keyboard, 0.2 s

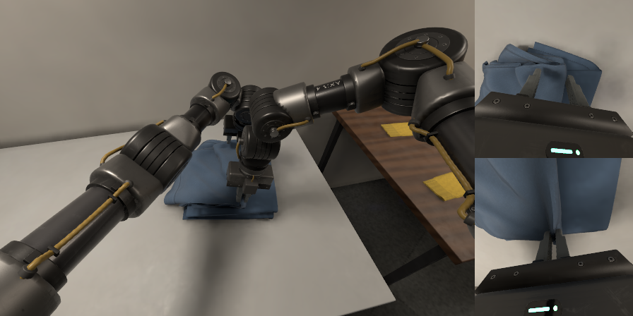R 14 550 347, -17 98 -4, 98 17 3, 9. L 2 529 555, -15 93 35, 99 14 5, 50. Base. Head -3 48. Camera 624, 0 74 67, 100 0 0

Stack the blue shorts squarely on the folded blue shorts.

R> x4 L> d6 f6 s2 x5
